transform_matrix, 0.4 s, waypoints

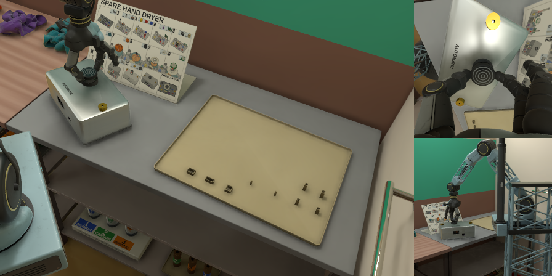R 389 533 1003, 1 1 -100, 87 50 1, 49, tips 0 -37 176, 30 94 176, 0 35 178, -30 95 176. Base. Camera 196 -561 1823, 37 59 -72, 89 -44 9
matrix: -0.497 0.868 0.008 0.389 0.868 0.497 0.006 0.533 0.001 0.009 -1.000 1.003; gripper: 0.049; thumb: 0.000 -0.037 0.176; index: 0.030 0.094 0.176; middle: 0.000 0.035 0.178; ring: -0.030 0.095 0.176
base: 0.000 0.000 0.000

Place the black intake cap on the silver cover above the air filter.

matrix: -0.497 0.868 0.008 0.389 0.868 0.497 0.014 0.532 0.008 0.014 -1.000 0.993; gripper: 0.034; thumb: 0.000 -0.030 0.174; middle: 0.000 0.023 0.175; ring: -0.030 0.096 0.176
